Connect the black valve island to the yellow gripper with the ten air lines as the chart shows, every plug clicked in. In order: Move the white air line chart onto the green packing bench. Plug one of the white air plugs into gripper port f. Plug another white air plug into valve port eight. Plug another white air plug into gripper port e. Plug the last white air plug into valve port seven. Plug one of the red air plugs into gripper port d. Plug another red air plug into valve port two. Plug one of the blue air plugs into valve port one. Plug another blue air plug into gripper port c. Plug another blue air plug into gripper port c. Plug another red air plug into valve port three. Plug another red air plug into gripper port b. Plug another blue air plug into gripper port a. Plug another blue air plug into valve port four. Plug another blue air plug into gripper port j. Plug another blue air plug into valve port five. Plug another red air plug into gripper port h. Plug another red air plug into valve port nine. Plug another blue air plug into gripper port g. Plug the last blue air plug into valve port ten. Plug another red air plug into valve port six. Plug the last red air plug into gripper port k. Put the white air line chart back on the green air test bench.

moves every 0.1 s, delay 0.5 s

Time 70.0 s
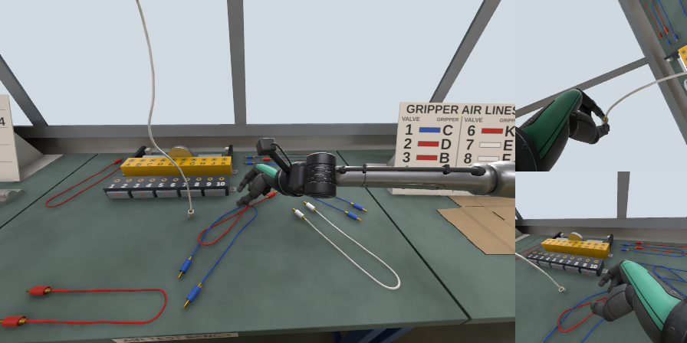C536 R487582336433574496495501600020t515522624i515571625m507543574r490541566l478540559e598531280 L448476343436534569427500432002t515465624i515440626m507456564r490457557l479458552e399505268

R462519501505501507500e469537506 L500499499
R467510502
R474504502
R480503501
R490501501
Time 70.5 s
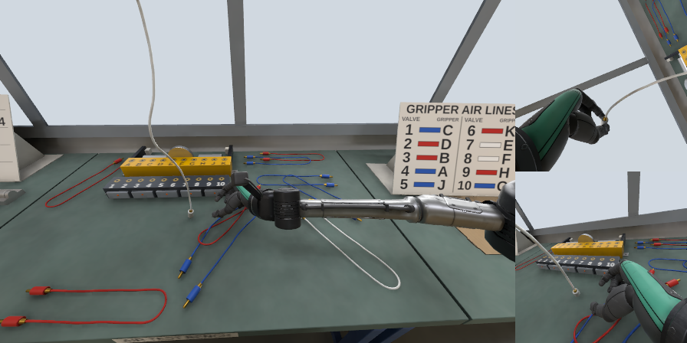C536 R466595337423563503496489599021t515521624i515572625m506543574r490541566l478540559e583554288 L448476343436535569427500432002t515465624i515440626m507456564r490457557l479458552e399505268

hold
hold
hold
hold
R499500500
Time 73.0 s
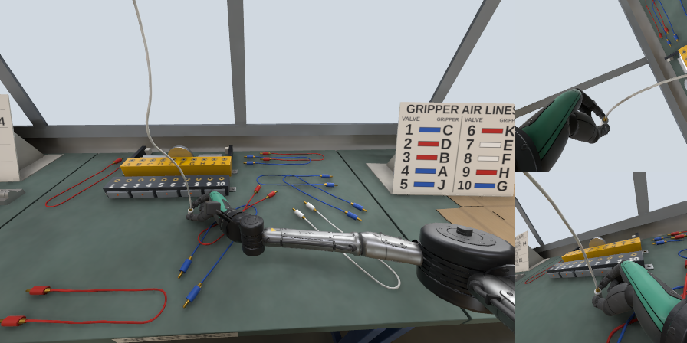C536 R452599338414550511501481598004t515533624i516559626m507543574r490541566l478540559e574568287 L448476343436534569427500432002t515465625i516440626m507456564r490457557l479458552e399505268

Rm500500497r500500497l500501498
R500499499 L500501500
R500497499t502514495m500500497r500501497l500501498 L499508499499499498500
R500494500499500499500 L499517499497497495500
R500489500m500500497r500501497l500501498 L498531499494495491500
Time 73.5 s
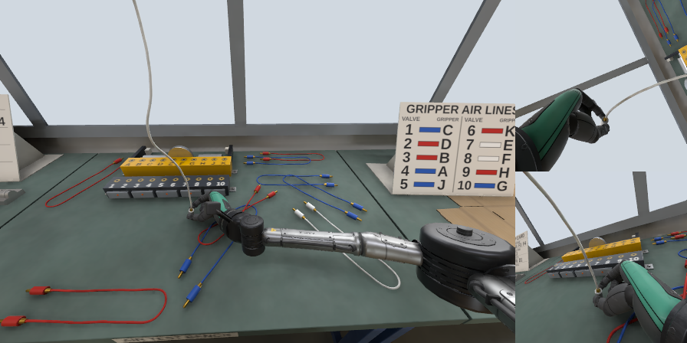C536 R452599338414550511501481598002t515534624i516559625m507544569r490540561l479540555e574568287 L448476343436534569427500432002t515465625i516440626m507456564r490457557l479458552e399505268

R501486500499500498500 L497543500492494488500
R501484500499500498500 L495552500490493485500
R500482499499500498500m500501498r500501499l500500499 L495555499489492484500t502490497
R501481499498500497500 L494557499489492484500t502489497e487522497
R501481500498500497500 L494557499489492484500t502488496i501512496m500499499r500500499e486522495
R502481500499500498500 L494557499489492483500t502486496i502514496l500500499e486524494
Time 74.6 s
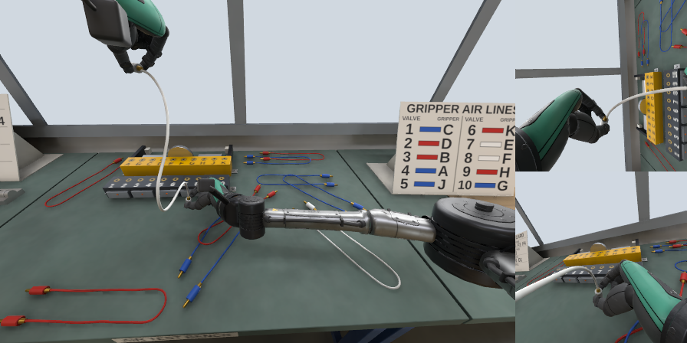C536 R453587338417556509500485599002t515535624i516559625m507545563r490542556l478542551e575556291 L445517341446573543443506418002t515465625i516440626m507455564r490458557l479458552e389523267

R508482498498500496500 L491551499490492482500
R508482498498500496500 L490544498491491481500
R507483498497500495500 L489530497492491479500t502489497i502511497
R506484498497499495500 L488517495493490477500t501490497i501510497
R507488497497499494500 L488507494494489476500
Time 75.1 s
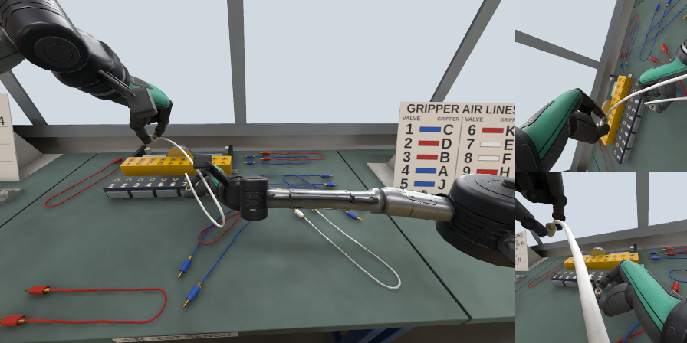C536 R456577337421561507499487599002t515535624i516559625m507545563r490542556l478542551e577544292 L441550340467592519458504409002t515465624i516440626m507455564r490458557l478458552e382535260

R509492497497499494500 L488502493494488475500
R510495496497499493500e503482497 L488500493495488474500
R511497496496499492500e502482497 L489500494496488473500
R510498496496499493500e502485497 L491501495497489474500
R508499497497499493500 L493502495498490477500l501500500
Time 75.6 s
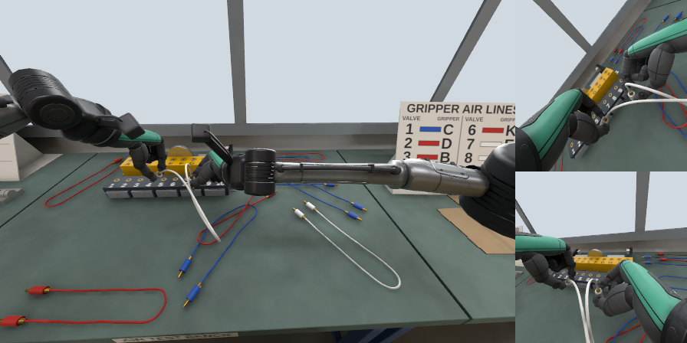C536 R459570336425567504498492600002t515535624i516559625m507545563r490542556l478542551e579536292 L438567338499600502473502404002t515465624i516440627m507456564r490458557l478458552e377541252

R505499498498499495500 L496501496499493483500
R502499499498500497500 L498501498500495489500
R501499500499500498500 L499500499500497495500
hold
hold
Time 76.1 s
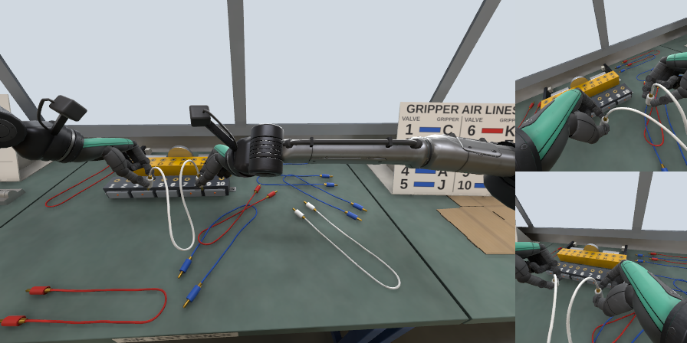C536 R465568334435576498496499600002t515535624i516559625m507545563r490542556l478542551e581527290 L434568334549587499498500400002t515465624i515440627m507456564r490458557l478458552e371541234

hold
hold
hold
B506501500
B514503500
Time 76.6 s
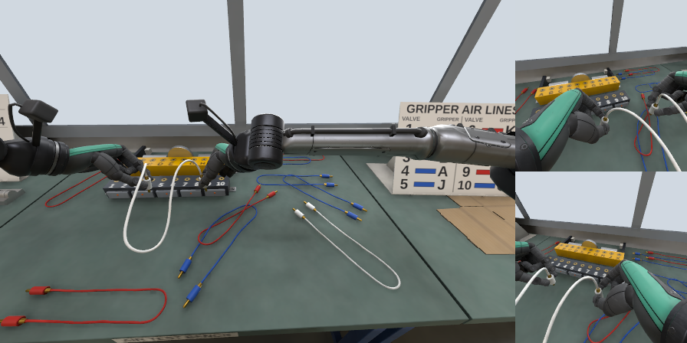C536 R467568334439579496495501600002t515535624i516559625m507545563r490542556l478542551e580526290 L433568333561579503505500400002t515465624i515440627m507456564r490458557l478458552e370541231

B522505500
Rt503514496i502486495r499501500 B526506500
B525505500
B519504500
B510502500
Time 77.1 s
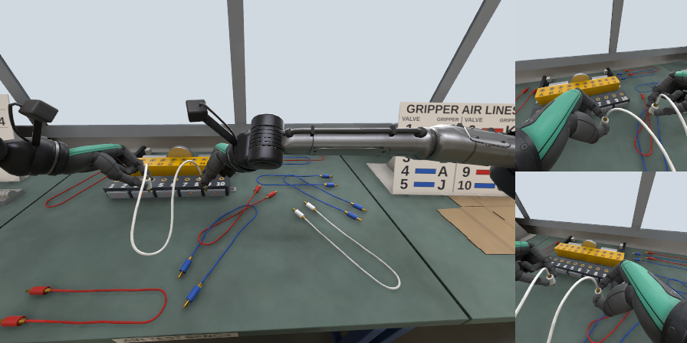C535 R466568334439579496495501600002t515535624i516559625m507545563r490542556l478542551e580526291 L433568334561579503505500400002t515465624i515440627m507456564r490458557l478458552e370541232

hold
hold
hold
hold
hold
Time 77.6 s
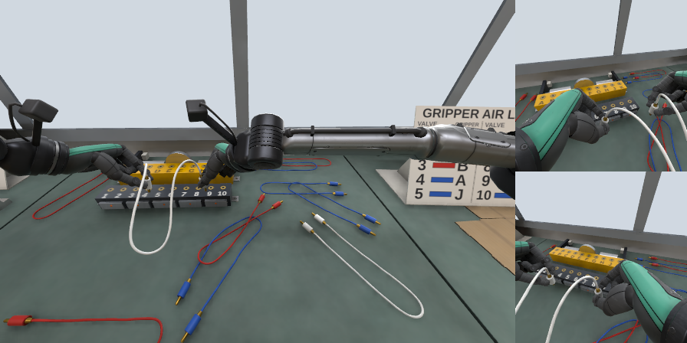C536 R467569333439579496495502600002t516534624i516559625m507545563r489543556l478542551e580525289 L433568333561579502504499400002t515465624i515440627m507456564r490458557l478458552e370541230

hold
hold
hold
hold
hold
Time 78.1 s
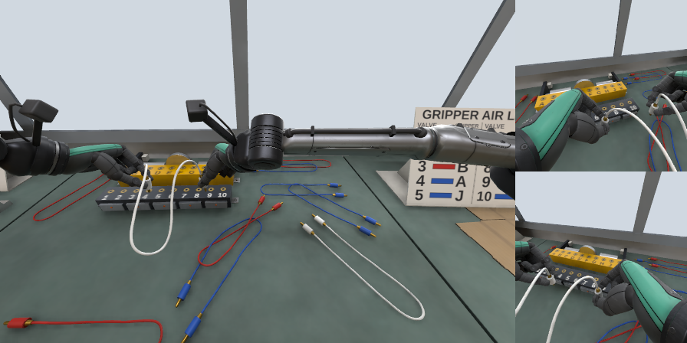C536 R466568334439579496495501600002t516534624i516559625m507545563r489543556l478542551e580526290 L433568333561579503505500400002t515465624i515440627m507456564r490458557l478458552e370541231

hold
hold
hold
R500500504 L500500504500496499500
R500501510500500501500 L500501510500491499500
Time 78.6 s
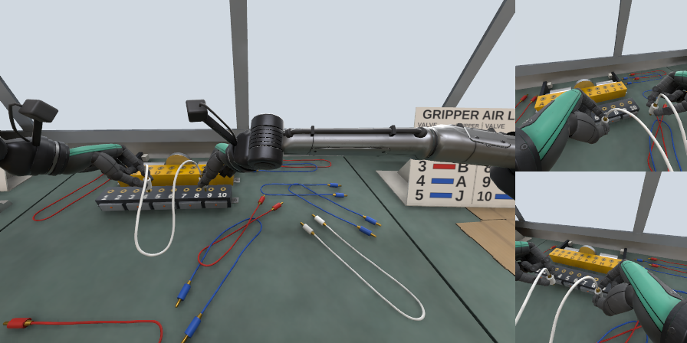C536 R466568334439579496495501600002t516534624i516559625m507545563r489543556l478542551e580526290 L433568333561579503505500400002t515465624i515440627m507456564r490458557l478458552e370541231

R500503519500500502500 L500503519500484499500
R500504526500500502500 L500504526501478498500
R500504530500500503500 L500504532502474497500t502490497
R500503532500500503500e491505504 L500503536502472496500t502488496i502512496
R500503533500500503500e490503504 L499502542502472496500t502486496i502514496m500499499l500500499
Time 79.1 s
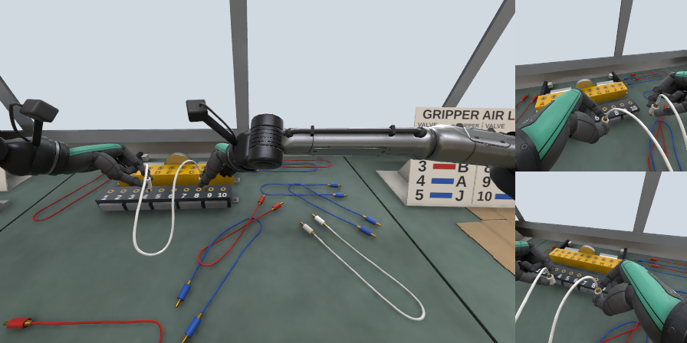C536 R466568335439579496495501600002t516534624i516559625m507545563r489543556l478542551e580526290 L433568335561579505509500400002t515465624i515440627m507456564r490458557l478458552e370541232

R500502533t501514495 L499502547502474497500t502485495i503515495
R499501533500501502500 L500502552502475498500t502484494i503517494r500499499
R499499533501501502500 L501502553502476498500t502482494i503519493e531511549
R500500533501501502500 L501507545502478499500e531508542
R500500532 L501513534502481499500t502483494
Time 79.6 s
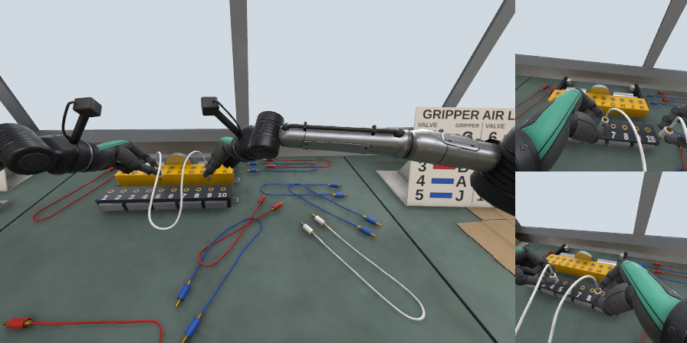C536 R466570350435576495494502600002t516534624i516559625m507545563r489543556l478542551e576529292 L433570352557576532549500413002t515465624i515440626m507456564r490458557l478458552e374546245

R500499530500500502500 L500521521502487499500
R499500528 L500525510501492500500
R499500522 L500522503t502485495i503516495
R500500514501501501500 L500515500t502487495i503514495
R500499506 L500507499t501491497i501509497
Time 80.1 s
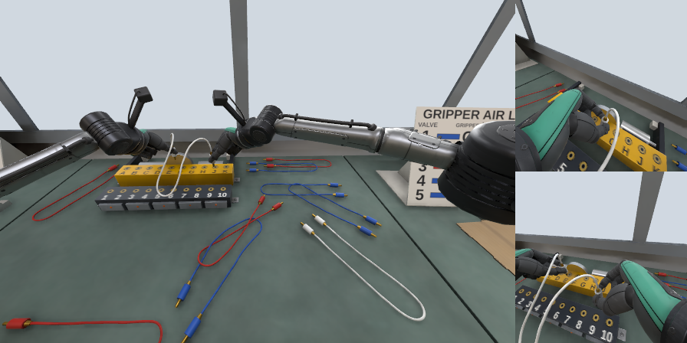C536 R465571368433574496495501600002t516535624i516559625m507545563r489543556l478542551e567533295 L432573378542573555580499440002t515465624i515441626m507455563r490457556l478458551e388552266

Li501510497
L500499500r500500501l500500501
Lm500500501
hold
hold
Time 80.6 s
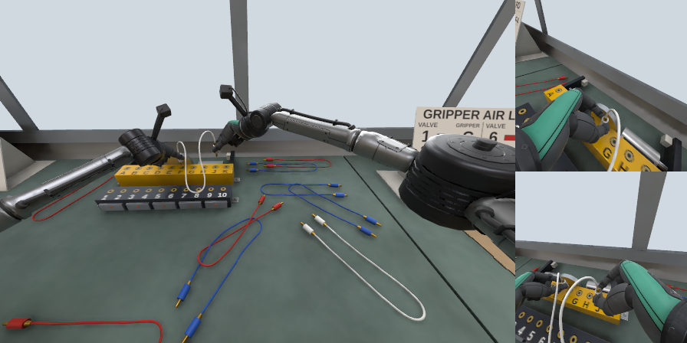C536 R465571379431572495494501600002t516535624i516559625m507545563r489543556l478542551e560537296 L432583383536572560586499448002t515465624i516440627m507455563r490457556l478458551e392556268

hold
hold
hold
hold
hold
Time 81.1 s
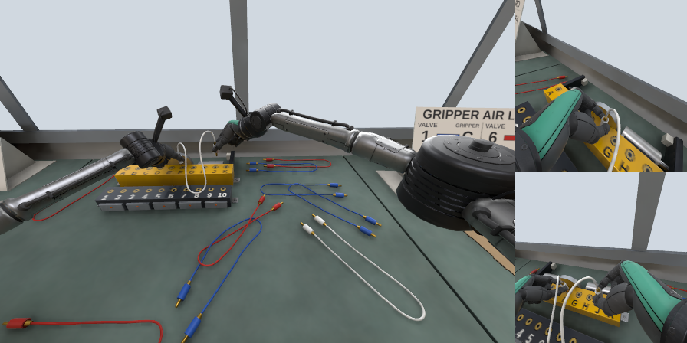C536 R465571380431572496495501600002t516535624i516559625m507545563r489543556l478542551e559537296 L432583383536572560586500448003t515465624i516440627m507455564r490457557l478458552e392557268

L500500500501504500500
L499501501502509500500
L498502501502510500500
L498503500501509501500
L499504500501506501500r500501500
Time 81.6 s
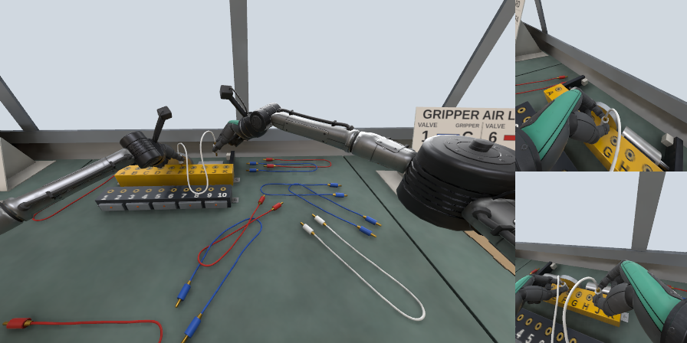C536 R465571380431572496495501600002t516535624i516559625m507545563r489543556l478542551e559537296 L432583383536572560586500448003t515465624i516440627m507455564r490457557l478458552e392557268

L500505500
L500505500
L500503500
L500502499
L500501499e499496500
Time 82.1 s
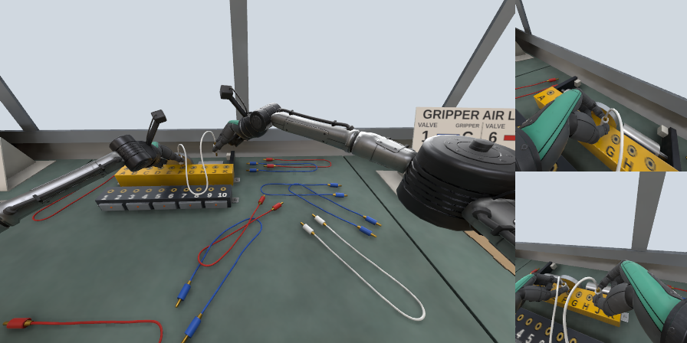C536 R465571380431572496495501600002t516535624i516559625m507545563r489543556l478542551e559537296 L432585383544571555577502436003t515465624i516440627m507455564r490457557l478458552e389557266

hold
hold
hold
hold
hold
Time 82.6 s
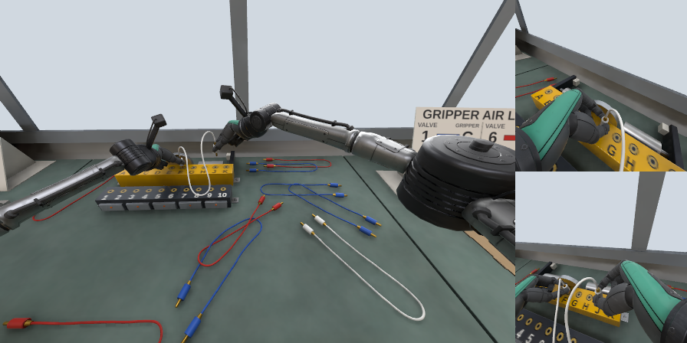C536 R465571380431572496495501600002t516535624i516559625m507545563r489543556l478542551e559537296 L432586383544570556577502436003t515465624i516440627m507455564r490458557l478458552e389557265

hold
Rt500514495i503485494
hold
hold
Rt501511496i501489496
Rt501507498i500494498
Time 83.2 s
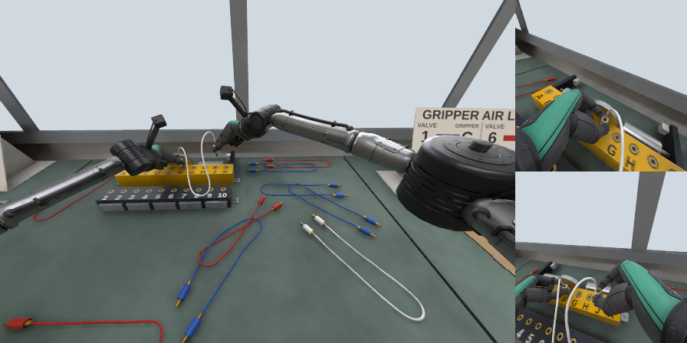C536 R465571380431572496495501600002t516535624i516559625m507545563r489543556l478542551e559537296 L432586383544570556577502436003t515465624i516440627m507455564r490458557l478458552e389557265

Ri500495499m500500501 L500501500t502488497i502513496
Rl501500501 L501504501t503482494i503519493
Rt502507498r500500501 L502508501t504474489i505527488
Rt502506499i501493498 L501511500499500499500t503471487i505531485r500499499
L500513500t503468484i506534483m500500499l501500499
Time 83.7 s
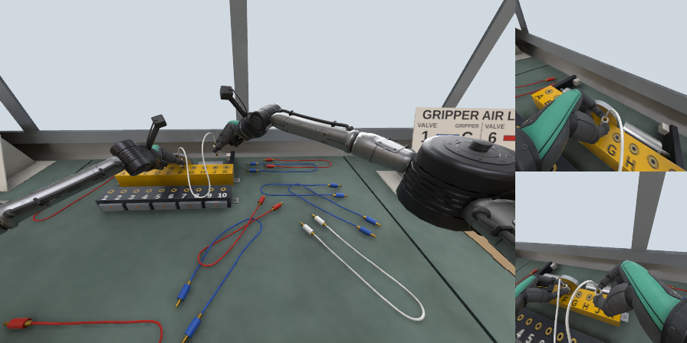C536 R465571380431572496495501600003t514534624i516558625m507545563r489543556l478542551e559537296 L432586383544570555577502436003t515465624i516440627m507455564r490458557l478458552e389557266

L500513499t504465482i508537480
Rt501508498i501492497 L501514499t503465482
Rt501509497i502491497r500500499 Li507538479
hold
Rl500500499 L501509499
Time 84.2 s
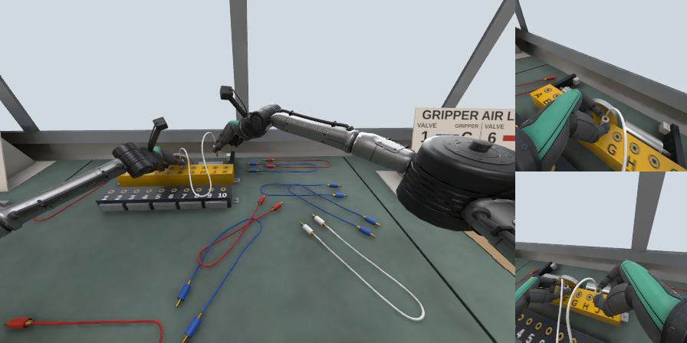C535 R465571380431572496495501600003t515534624i516559626m507545563r490543557l478542552e559537297 L432588384545570556577502436001t517464624i515441626m507455564r490458557l478458552e389557266

R500500501 L500509499
L500509500
L500509501
Rt501507498i500493498 L501509501
L502508501
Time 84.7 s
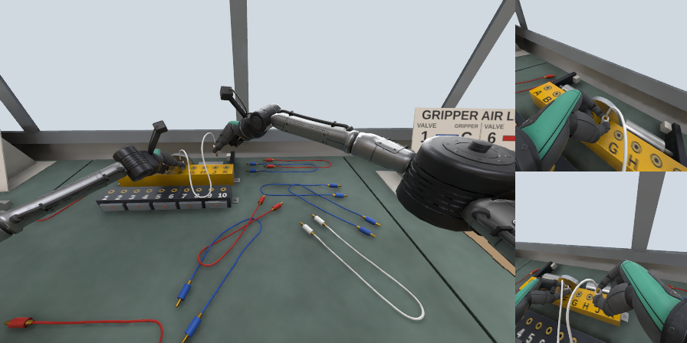C535 R465571380431572496495501600003t515534624i516559625m507545563r490543557l478542552e559537297 L432590383545570556577502436001t518463624i516441626m507455563r490457556l478458551e389558266

L502504501
L501502501
Rm500500501r500500501l501500501 L501502501t502465482
L501502500
hold
hold
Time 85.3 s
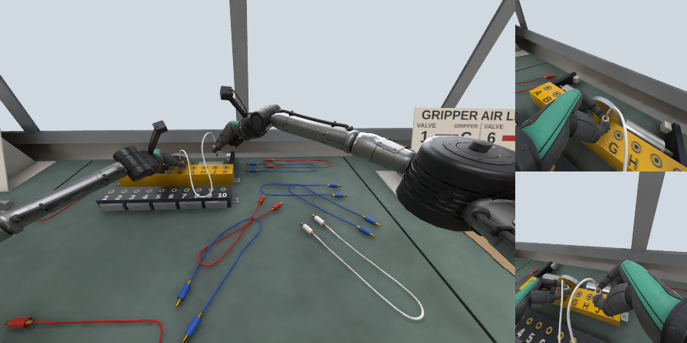C535 R465571380431572496495501600003t515534624i516559625m507545563r490543556l478542551e559537297 L432590384545570556577502436001t517463624i516441626m507455563r490457556l478458551e389558266

Lt501476490i505526489
Lt500494498i501506498
Lt500501500i500499500
Lt500501500i500499500
Lt500502500i500499500
Lt500502500i500498500
Lt500506500i500494499m500500502r500501502l500501501
Lt499508500i499492499m499499504r500500504l501503503
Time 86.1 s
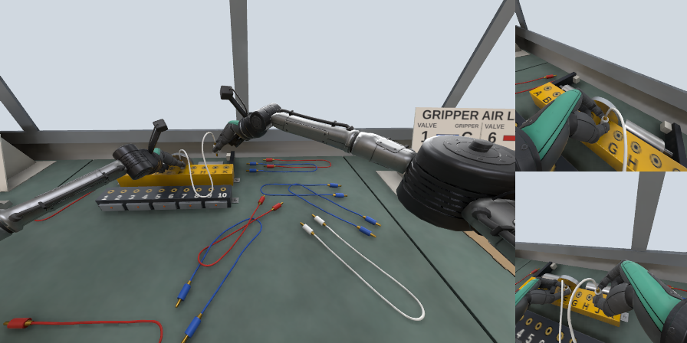C536 R465571380431572496495501600003t515534624i516559625m507545564r490543557l479542552e559537296 L432589383545570555577501436002t516464624i515440626m507455563r490457556l478458551e389558266

Lt499506500i499495499m499500505r500502506l500502505
Li500499500m499502507r500501503l500501503
Lr499500502l500500502
Li500502500m500501504r500500502l500500502
R500500498 L500498500m500500502r500500502
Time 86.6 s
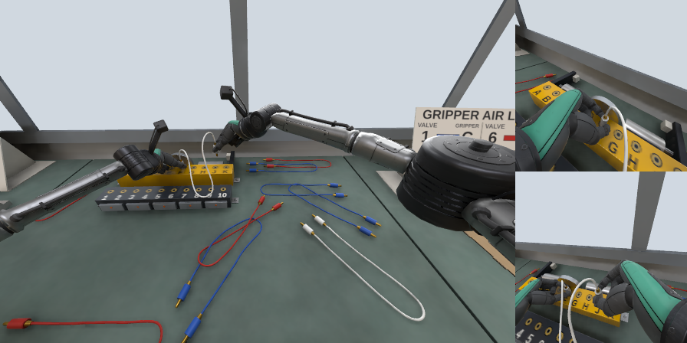C536 R465571380431572496495501600003t515534624i516559625m507545564r490543557l479542552e559537296 L432590383545570555577501436010t516469624i515435626m507455564r490458557l478459552e389558265

R497500494 L500496500m500500502r500500502
R494500489501500500500 L499490498r500500502l501500502
R489500481e507491499 L496481495500501500500
R485501474502500500500e507490499 L494472491500503501500r500501501
R484503470502500500500e506491499 L492468486500508501500m500499501r500501501l500500501
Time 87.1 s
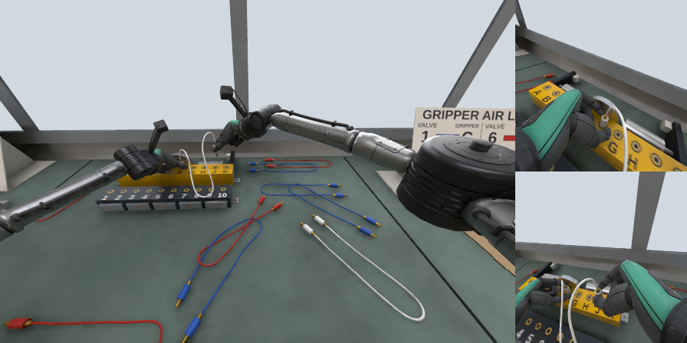C536 R465571380431572496495501600003t515534624i516559625m507545564r490543557l479542552e560537296 L432590383545570555577501436015t515474624i515432626m506457572r490458563l478461557e389558266

R484505470502500500500 L492469483500515500500
R484511472 L493477481499522500500
R486515477501499500500 L495485481498527500500
R491519484 L495491482499530500500
R495521490 L496495483500530501500
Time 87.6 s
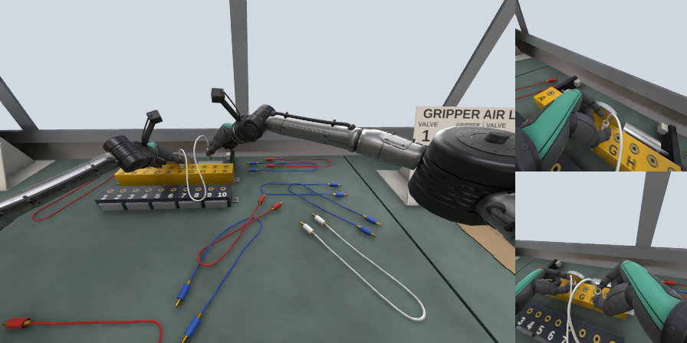C536 R460571370431572498495498600003t515534624i516559625m507545564r490543557l479542552e563533295 L430581380546571554575502434014t515474624i515432626m506457573r490459565l479461559e385553262

R498521495e499511500 L497498484500529501500
R499518499e498508500 L498498486499526500500
R500514500e499507500 L499499489500520499500
R500509500e500505500 L499500493500512500500
Re500502500 L499500496500506500500
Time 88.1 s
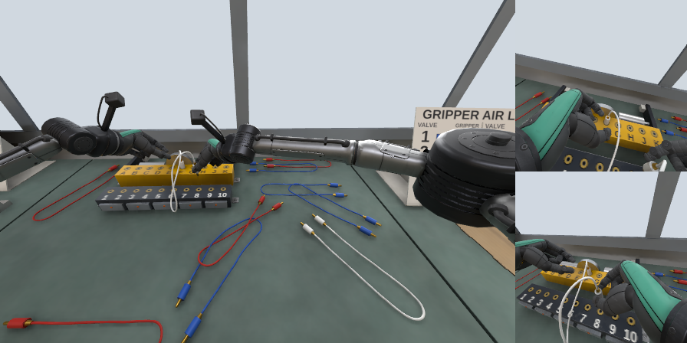C536 R453579359431572499495496600003t515534624i516559625m507545564r490543557l479542552e563537296 L428572370564572527539500408015t515474624i515432626m506456574r490460566l479461559e379549254

R500500499501500500500
R500499499
hold
hold
hold
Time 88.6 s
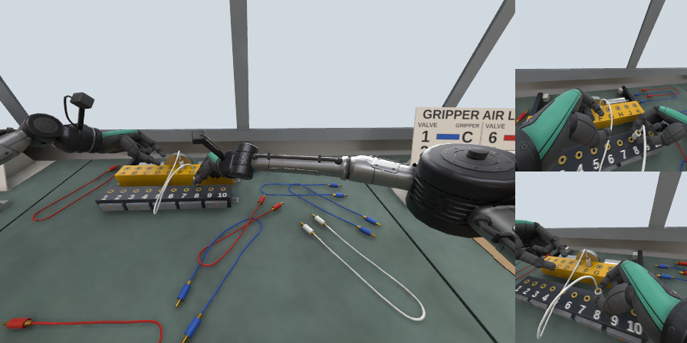C536 R453586358431572499495496600003t515534624i516559625m507545564r490543557l479542552e563540296 L427571363569572504506500400015t515474624i515432626m506456574r490460566l479461559e379550255

hold
R500500501 L501499500
hold
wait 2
R500501499
R500503499499501500500
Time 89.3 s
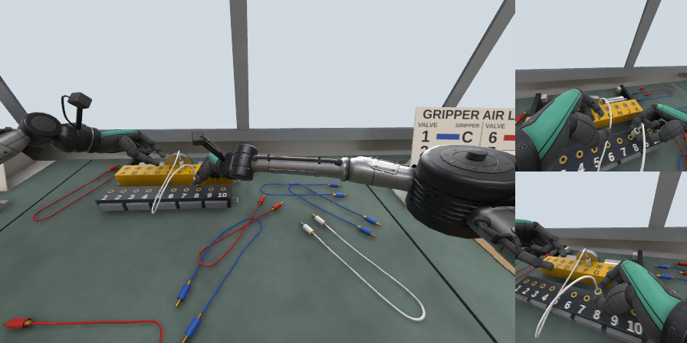C536 R453586358431572500495495600003t515534624i516559625m507545564r490543557l479542552e563540296 L427571363569572503504500400015t515474624i515432626m506456574r490460566l479461559e379550255

R500505499
R500505500
R500504500
R500503500
R500502500
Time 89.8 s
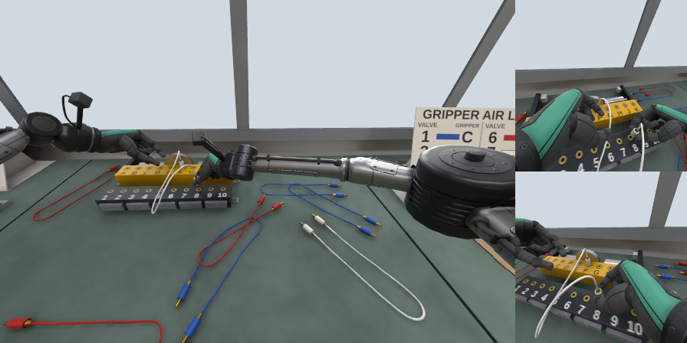C536 R453587358431572500495496600003t515534624i516559625m507545564r490543557l479542552e562541296 L427571363569572503504500400015t515474624i515432626m506456574r490460566l479461559e380550255

hold
hold
R500504499t502511497i502488496
R500508499t502516495i503484494
R501511499t502520493i504480492m500500499r500500499
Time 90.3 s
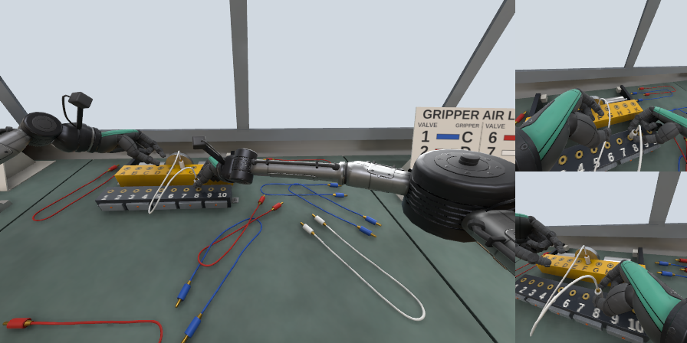C536 R452589358431572500496496600003t516534624i516559625m507545564r490543557l479542552e562542296 L427571363569572503504500400015t515474624i515432626m506456574r490460566l479461559e380550255

R502512500t501523491i504477490
R502512500500500500500t501526489i504473487l500500499e500504500
R501512500t500529487i503470484
R501512501t500531485i505467482
Rt501532484i507466481
Rt500532484
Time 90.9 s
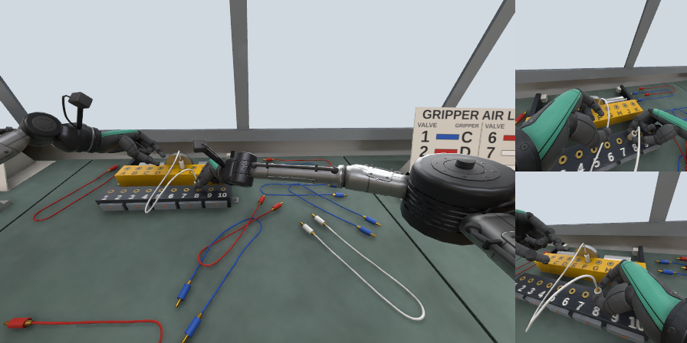C536 R452591358431572500496496600001t518535624i517558625m507545564r490543557l479542552e562544296 L427571363569572503504500400015t515474624i515432626m506456574r490460566l479461559e379550255

R502507499
hold
R501508499
hold
R500507500
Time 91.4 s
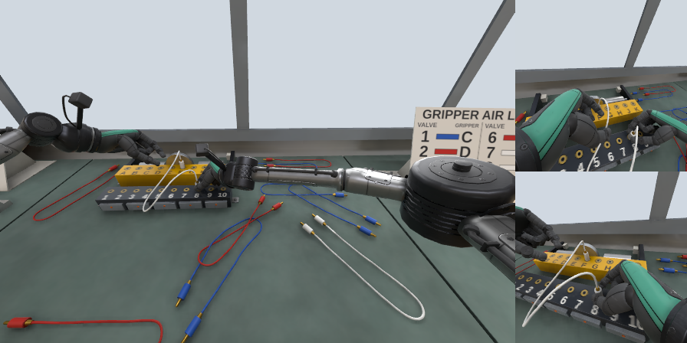C536 R453593358430571500495495600000t519536624i516558625m507545563r490543556l478542551e562544296 L427571363569572503504500400015t515474624i515432626m506456574r490460566l479461559e379550255

R500504500
R501501500
R501500500
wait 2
Rt499517494i503481493 L498497500500500503500t500502500i500498500
Rt501500500i500499500 L496495500499500507500
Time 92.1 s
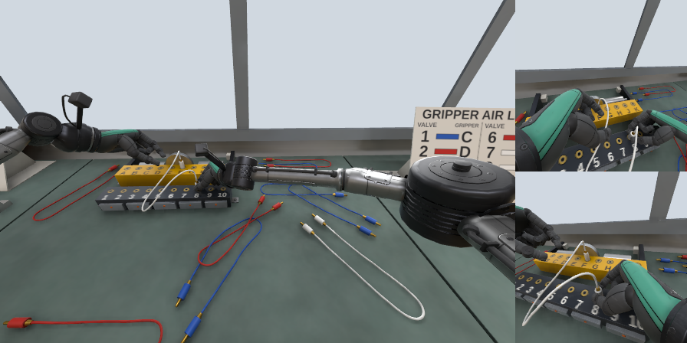C536 R452593358430572500496496600000t518536624i516558625m507545563r490543556l478542551e562544296 L427571363569572503504500400015t515474624i515432626m506456574r490460566l479461559e379550255

Rt500499500i500501500 L494490500499500513500
Rt500499500i500501500 L491487499499500517500
R501498500t500499499i500501499 L489484498499500520500e501482505
R502492500t500498499i500502499 L489484498499500521500
R505481500t498491500i499509500m500500502r500499502l500499503 L496486496500502520500
